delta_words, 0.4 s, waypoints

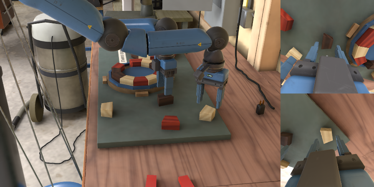R 232 567 981, 0 100 0, 86 0 -50, 57. L 86 568 1086, 0 100 0, -35 0 94, 57. Base. Camera 657, 0 48 88, 100 1 0

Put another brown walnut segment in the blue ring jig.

R right 0 L right 1 down 40 away 1 B500500500
